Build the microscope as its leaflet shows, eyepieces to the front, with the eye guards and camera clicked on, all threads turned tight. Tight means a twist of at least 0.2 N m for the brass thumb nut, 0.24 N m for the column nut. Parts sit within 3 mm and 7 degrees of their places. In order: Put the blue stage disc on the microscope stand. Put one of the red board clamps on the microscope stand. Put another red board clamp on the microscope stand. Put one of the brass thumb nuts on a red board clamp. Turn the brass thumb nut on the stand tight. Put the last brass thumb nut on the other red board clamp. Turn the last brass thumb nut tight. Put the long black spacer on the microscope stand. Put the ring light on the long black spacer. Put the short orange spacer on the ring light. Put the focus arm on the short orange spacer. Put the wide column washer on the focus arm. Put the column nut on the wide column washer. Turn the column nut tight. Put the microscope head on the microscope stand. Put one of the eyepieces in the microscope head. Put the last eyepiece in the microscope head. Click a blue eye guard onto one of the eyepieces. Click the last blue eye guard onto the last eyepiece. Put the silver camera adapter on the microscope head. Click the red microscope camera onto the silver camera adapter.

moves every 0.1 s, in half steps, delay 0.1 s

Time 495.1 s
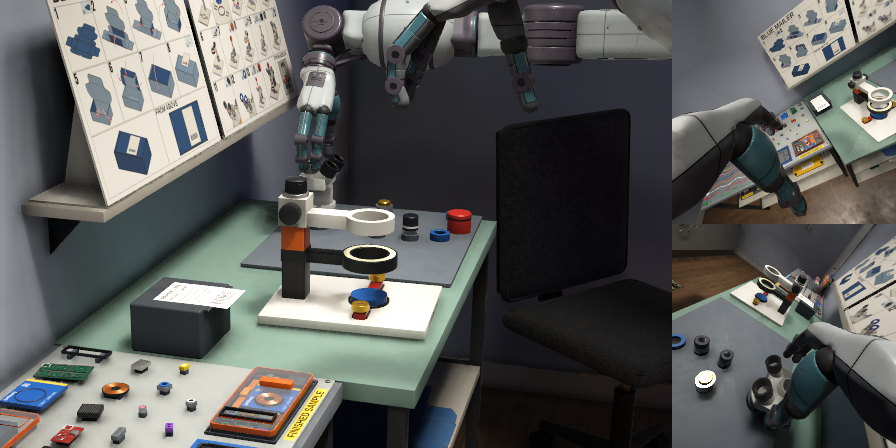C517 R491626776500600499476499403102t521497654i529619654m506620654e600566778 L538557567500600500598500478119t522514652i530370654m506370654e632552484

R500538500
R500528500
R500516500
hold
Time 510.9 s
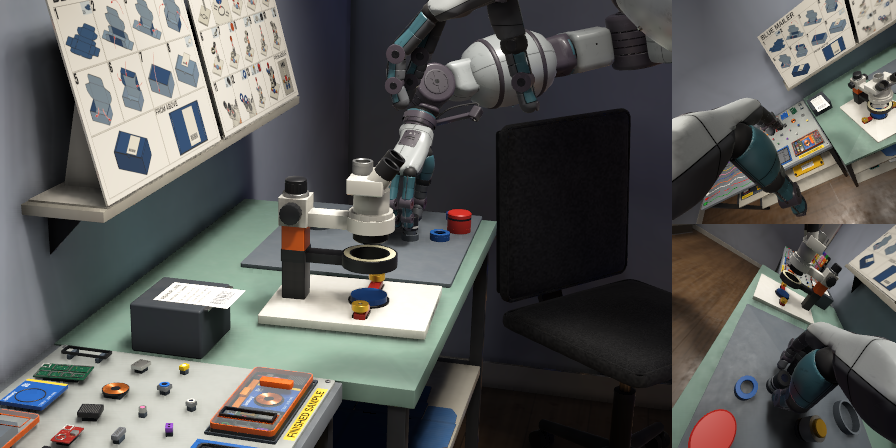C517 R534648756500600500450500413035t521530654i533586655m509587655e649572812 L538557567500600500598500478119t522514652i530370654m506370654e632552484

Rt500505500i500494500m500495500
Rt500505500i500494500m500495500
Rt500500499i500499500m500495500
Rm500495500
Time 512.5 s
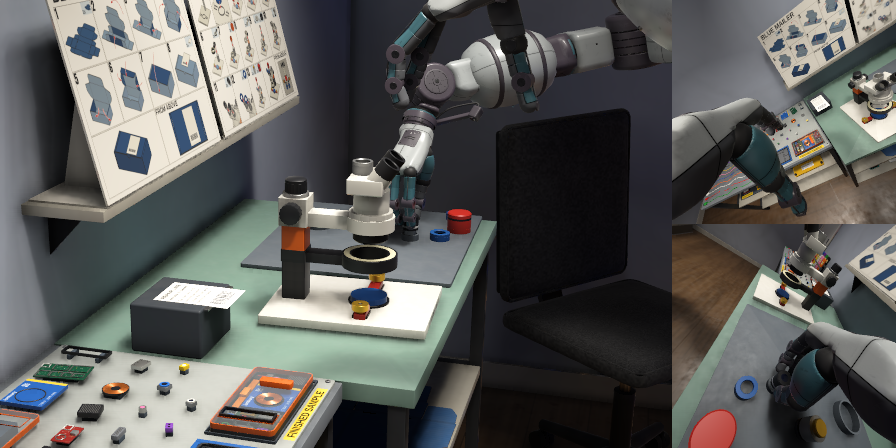C517 R534648756500600500450500413021t521536653i534578655m509576654e649572812 L537557567500600500598500478119t522514652i530370654m506370654e632552484

R501436481496508505500
R502422462494514508500e523472512
R503414441490520510500t502510498i499493498e523468512
R503410421488528513500t502512497i499492498m500496499e528468513
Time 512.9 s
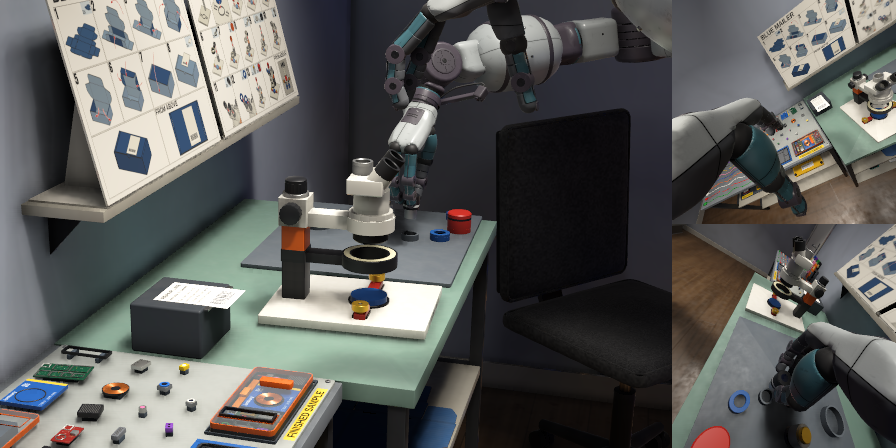C517 R534635752497600498445497416021t521536653i534578655m509576654e652568813 L537557567500600500598499478119t522514652i530370654m506370654e632552484

R503414406487534518500t502513497e525472510
R504422402488538521500e521482508
R506430403489538522500e510506503
R505436405489536522500i498491497m500495498e498534496
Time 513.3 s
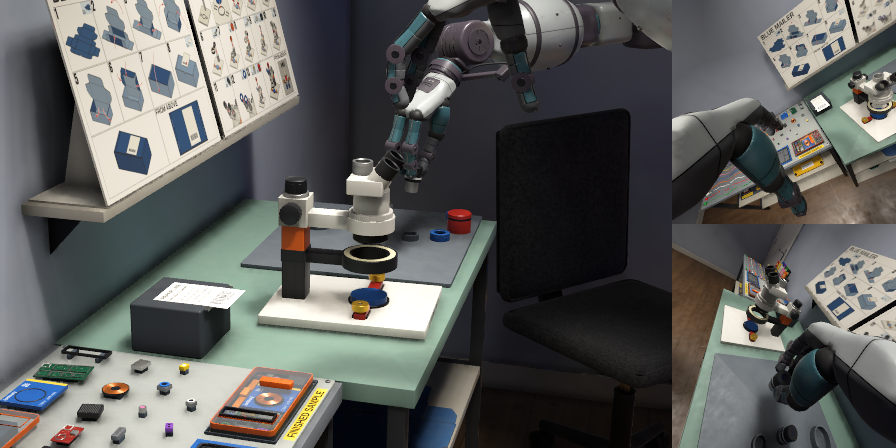C517 R534618735485599493429484431020t521536653i534578655m509576654e656562815 L538557567500600500598499478119t522514652i530370654m506370654e632552484

R503442404491534523500e481538492
R503444404492536524500
R503444396494538525500
R500438387496540526500
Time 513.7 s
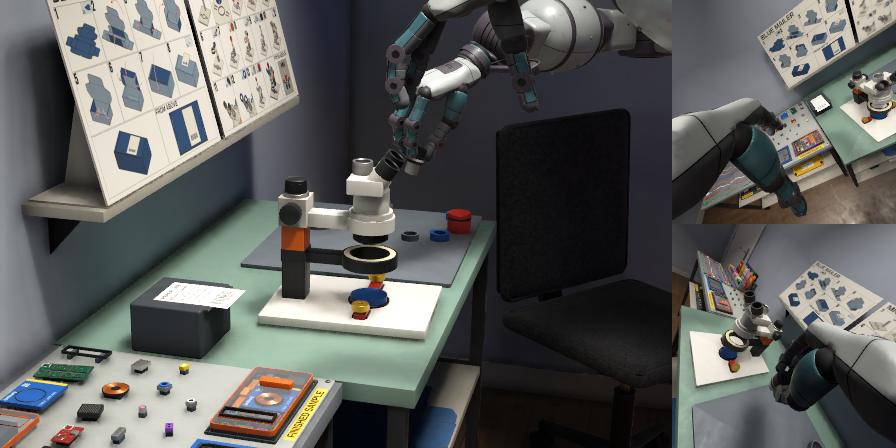C517 R534605715468594493418469452020t521536653i534578655m509576654e653568814 L538557567501600500598499478119t522514652i530370654m506370654e631552484

R499440378498540526500
R499442378500538524500e356540413
R498450383501534523500e353528399
R497458394503528520500e362516393
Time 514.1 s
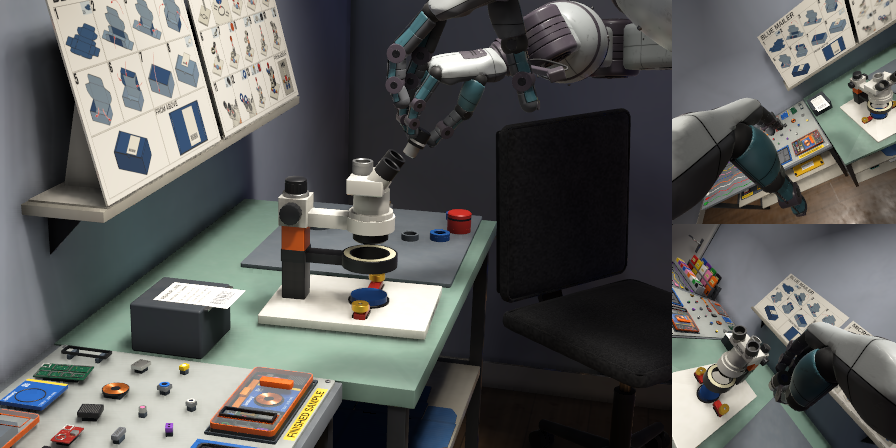C517 R534593692451587501415453476020t521536653i534578655m509576654e630577802 L538557567500600500598499479119t522514652i530370654m506370654e631552484

R495470408503520512500e383510399
R492482425505512506500e410504416
R488502452503506502500e448504445
R485518477
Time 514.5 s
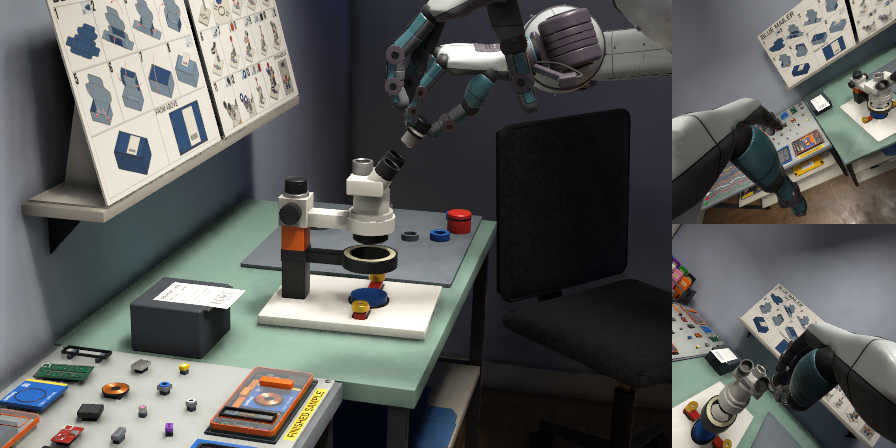C517 R533585673444582510418445488020t521536653i534578655m509576654e607579782 L537557567501600500598499478119t522514652i530370654m506370654e631552484

R489516492
hold
R500500500
Rt501509498i499494498m500498499
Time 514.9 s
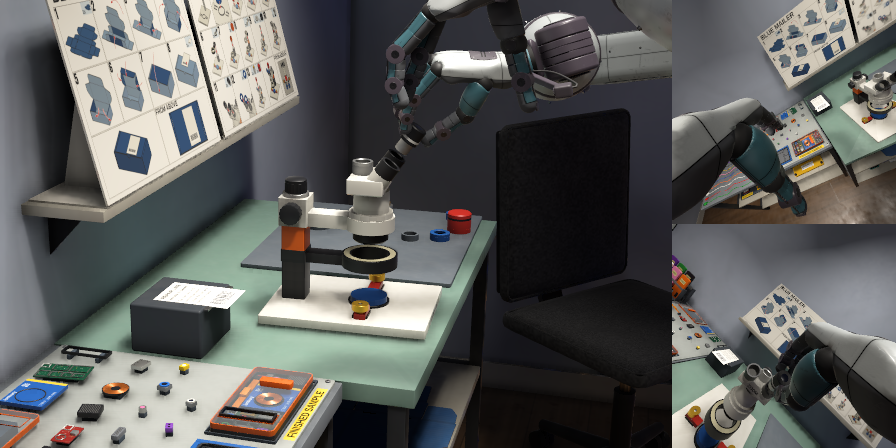C517 R530588670444582511418445489020t521536653i534578655m509576654e604581779 L537557567500600500598499478119t522514652i530370654m506370654e632552484

R500502500
R499506502
R495508504
R494510505
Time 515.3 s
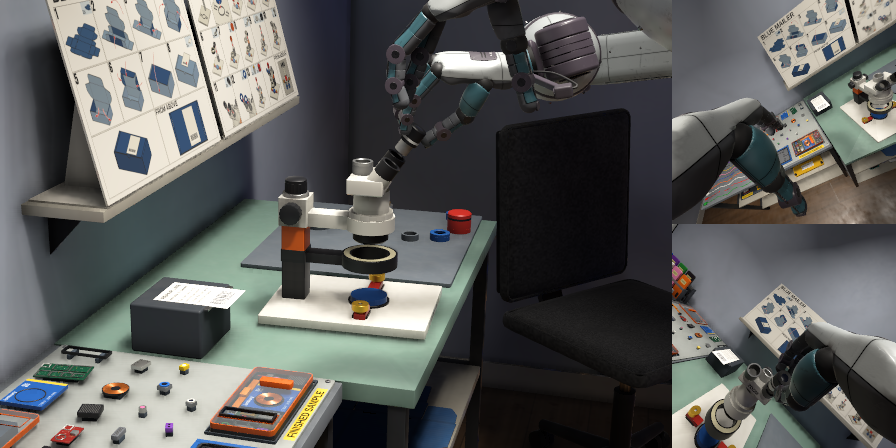C517 R530588670444582511418445488021t521536653i534578655m509576654e604581779 L538557567500600500598500478119t522514652i530370654m506370654e632552484

R495510504
R496510502
R494510501502502501500
R493510503
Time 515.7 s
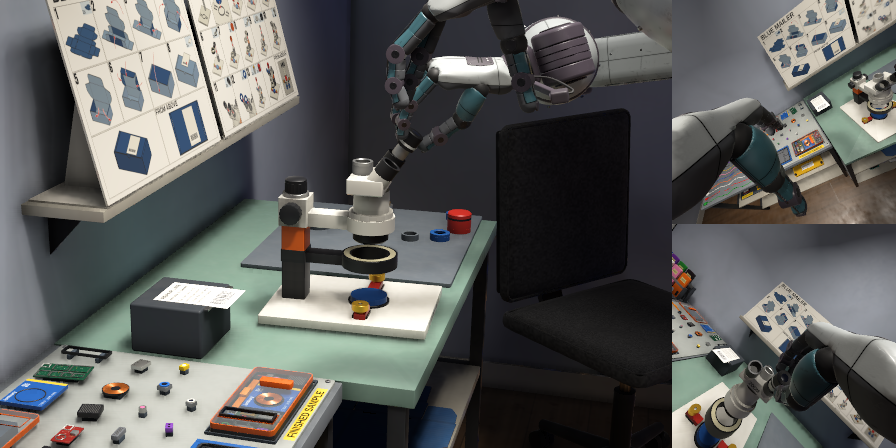C517 R529590671444582511417445488021t521536653i534578654m509576654e605582779 L538557567500600500598500478119t522514652i530370654m506370654e632552484

R492510501500500500500
R492510501
R494510501
R494510501
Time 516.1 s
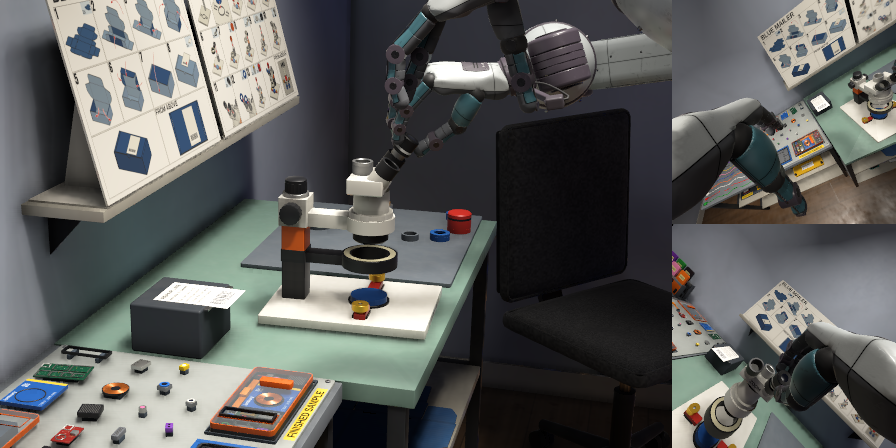C517 R528592671444582512418445489021t521536653i534578654m509576654e605584779 L537557567500600500598500478119t522514652i530370654m506370654e632552484

R494510501
R494506501
Re499494502
R500502500t502510497i498493498
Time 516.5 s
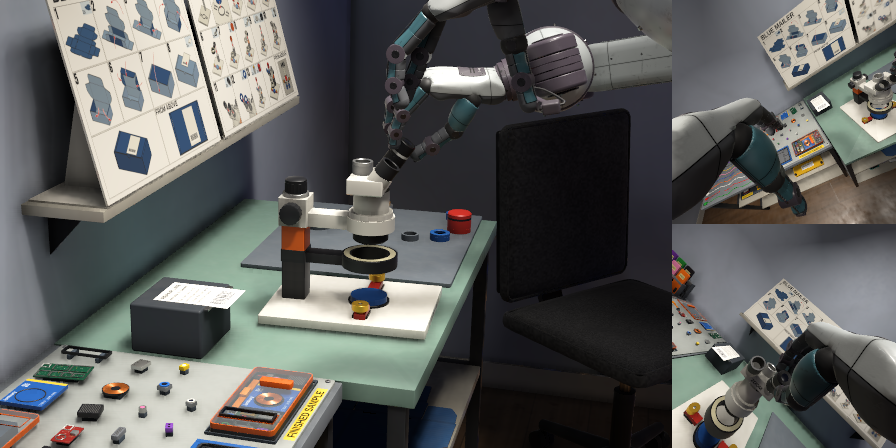C517 R527594671443582512418444489021t521536653i534578654m509576654e605585779 L538557567500600500598500478119t522514652i530370654m506370654e632552484

Rt502509498m500498500
Rt502507499i499494499
R500500500t501503500i500498500m500499500
Rt500499500i501500500m500500499
R500498500
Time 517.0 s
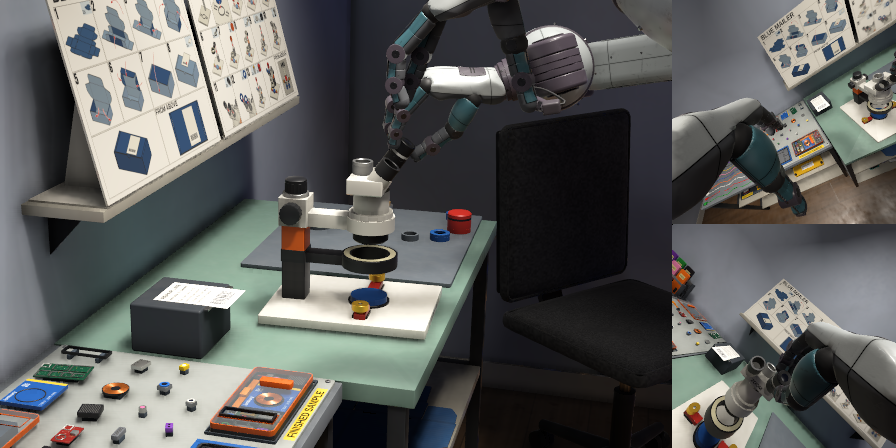C517 R527594671443582512418444489022t521535653i534579655m509577654e605584779 L538557567500600500598500478119t522514652i530370654m506370654e632552484

R503496500t500499500i500501500m500501500
R508488499t500499500m500502500
R514478498t500498500i499503500m500503500
R518470506t500494500i500507499m500508500
